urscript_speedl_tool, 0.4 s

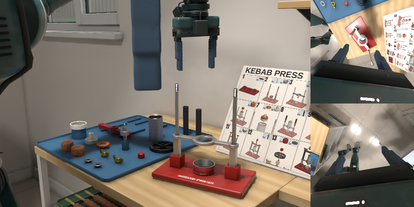R -9 42 326, 0 100 0, 3 0 -100, 110. L 103 118 901, 1 100 2, 97 -2 23, 76. Base. Camera 425, -1 24 97, 100 2 0

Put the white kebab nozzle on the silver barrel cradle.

speedl(in_tool([0.000, 0.000, 0.000, 0.00, 0.00, 0.00]), a=5) # right
rq_move(0) # right
speedl(in_tool([0.219, -0.086, 0.083, -0.06, 0.14, 0.19]), a=5) # left
rq_move(71) # left
set_base([0.000, 0.000, 0.000])
